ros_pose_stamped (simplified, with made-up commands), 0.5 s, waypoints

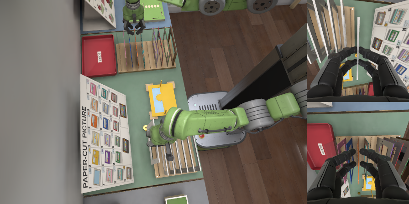R 588 -322 162, 0 0 -100, -100 -1 0, 8, tips 18 -12 147, 18 12 147, -18 13 146, -18 -12 146. L 557 227 174, 19 0 -98, 98 0 19, 0, tips 18 6 146, 18 -7 146, -18 -7 146, -18 6 145. Base. Camera 621 343 941, -9 -34 -94, -99 13 5
right_pose: {position: {x: 0.5883, y: -0.3221, z: 0.1623}, orientation: {x: -0.710, y: 0.704, z: 0.001, w: 0.001}}
right_gripper: {position: 0.0082}
right_thumb: {thumb_x: 0.0183, thumb_y: -0.0122, thumb_z: 0.1467}
right_index: {index_x: 0.0184, index_y: 0.0120, index_z: 0.1465}
right_middle: {middle_x: -0.0184, middle_y: 0.0125, middle_z: 0.1462}
right_ring: {ring_x: -0.0184, ring_y: -0.0123, ring_z: 0.1462}
left_pose: {position: {x: 0.5572, y: 0.2265, z: 0.1737}, orientation: {x: 0.703, y: 0.705, z: 0.067, w: 0.066}}
left_gripper: {position: 0.0000}
left_thumb: {thumb_x: 0.0184, thumb_y: 0.0061, thumb_z: 0.1456}
left_index: {index_x: 0.0184, index_y: -0.0069, index_z: 0.1458}
left_middle: {middle_x: -0.0184, middle_y: -0.0066, middle_z: 0.1459}
left_ring: {ring_x: -0.0184, ring_y: 0.0064, ring_z: 0.1454}
base: {forward: 0.0000, left: 0.0000, turn_left: 0.000}

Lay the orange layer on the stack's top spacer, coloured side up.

right_pose: {position: {x: 0.5883, y: -0.3228, z: 0.1620}, orientation: {x: -0.710, y: 0.704, z: 0.001, w: 0.002}}
right_gripper: {position: 0.0087}
right_thumb: {thumb_x: 0.0183, thumb_y: -0.0124, thumb_z: 0.1468}
right_index: {index_x: 0.0184, index_y: 0.0123, index_z: 0.1463}
right_middle: {middle_x: -0.0184, middle_y: 0.0129, middle_z: 0.1463}
right_ring: {ring_x: -0.0184, ring_y: -0.0126, ring_z: 0.1463}
left_pose: {position: {x: 0.5340, y: 0.0811, z: 0.1908}, orientation: {x: 0.668, y: 0.669, z: 0.230, w: 0.231}}
left_gripper: {position: 0.0001}
left_thumb: {thumb_x: 0.0184, thumb_y: -0.0239, thumb_z: 0.1254}
left_index: {index_x: 0.0184, index_y: 0.0348, index_z: 0.1133}
left_middle: {middle_x: -0.0184, middle_y: 0.0349, middle_z: 0.1134}
left_ring: {ring_x: -0.0184, ring_y: -0.0328, ring_z: 0.1143}
base: {forward: 0.0001, left: 0.0000, turn_left: 0.000}
